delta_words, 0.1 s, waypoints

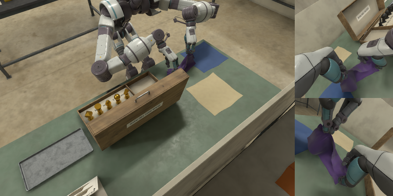R 139 1007 1051, 6 100 -7, 62 -9 -78, 42, tips 21 27 153, 30 89 155, 6 89 155. L 255 905 1102, 0 100 -2, -19 2 98, 0, tips 20 -47 154, 29 -58 153, 5 -60 154. Base. Camera 1056, -3 79 61, 100 4 0

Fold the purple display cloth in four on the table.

R right 4 down 5 near 2 cw 8 open 1t499500499i500500501m500500500 L right 0 ccw 1t504471489i500515493m502509495 B500500500
